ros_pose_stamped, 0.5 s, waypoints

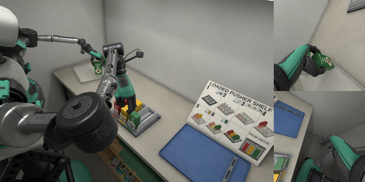R 404 -219 333, 5 16 -99, -5 -99 -16, 51, tips 15 14 124, 24 80 126, 6 80 125, -10 40 66, -22 39 60. L 523 509 137, 3 9 -100, -92 39 0, 50, tips 14 -14 124, 24 -79 125, 7 -80 125, -10 -43 56, -22 -42 51. Base. Camera 167 -651 772, 44 67 -60, 86 -51 6
right_pose: {position: {x: 0.4042, y: -0.2195, z: 0.3328}, orientation: {x: -0.996, y: 0.029, z: -0.022, w: 0.080}}
right_gripper: {position: 0.0513}
right_thumb: {thumb_x: 0.0150, thumb_y: 0.0136, thumb_z: 0.1244}
right_index: {index_x: 0.0236, index_y: 0.0799, index_z: 0.1255}
right_middle: {middle_x: 0.0061, middle_y: 0.0798, middle_z: 0.1253}
right_ring: {ring_x: -0.0097, ring_y: 0.0401, ring_z: 0.0657}
right_little: {little_x: -0.0215, little_y: 0.0391, little_z: 0.0598}
left_pose: {position: {x: 0.5229, y: 0.5087, z: 0.1371}, orientation: {x: -0.553, y: 0.831, z: 0.029, w: 0.040}}
left_gripper: {position: 0.0502}
left_thumb: {thumb_x: 0.0144, thumb_y: -0.0145, thumb_z: 0.1244}
left_index: {index_x: 0.0238, index_y: -0.0795, index_z: 0.1255}
left_middle: {middle_x: 0.0066, middle_y: -0.0798, middle_z: 0.1253}
left_ring: {ring_x: -0.0099, ring_y: -0.0433, ring_z: 0.0556}
left_little: {little_x: -0.0218, little_y: -0.0419, little_z: 0.0506}
base: {forward: 0.0000, left: 0.0000, turn_left: 0.000}

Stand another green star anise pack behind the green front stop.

right_pose: {position: {x: 0.4045, y: -0.2194, z: 0.3333}, orientation: {x: -0.996, y: 0.029, z: -0.022, w: 0.080}}
right_gripper: {position: 0.0510}
right_thumb: {thumb_x: 0.0150, thumb_y: 0.0132, thumb_z: 0.1244}
right_index: {index_x: 0.0236, index_y: 0.0804, index_z: 0.1255}
right_middle: {middle_x: 0.0061, middle_y: 0.0804, middle_z: 0.1253}
right_ring: {ring_x: -0.0097, ring_y: 0.0401, ring_z: 0.0655}
right_little: {little_x: -0.0212, little_y: 0.0392, little_z: 0.0593}
left_pose: {position: {x: 0.5377, y: 0.3847, z: 0.1616}, orientation: {x: -0.476, y: 0.878, z: 0.024, w: 0.040}}
left_gripper: {position: 0.0353}
left_thumb: {thumb_x: 0.0191, thumb_y: -0.0572, thumb_z: 0.1111}
left_index: {index_x: 0.0219, index_y: -0.0575, index_z: 0.1213}
left_middle: {middle_x: 0.0057, middle_y: -0.0584, middle_z: 0.1190}
left_ring: {ring_x: -0.0102, ring_y: -0.0427, ring_z: 0.0557}
left_little: {little_x: -0.0214, little_y: -0.0419, little_z: 0.0506}
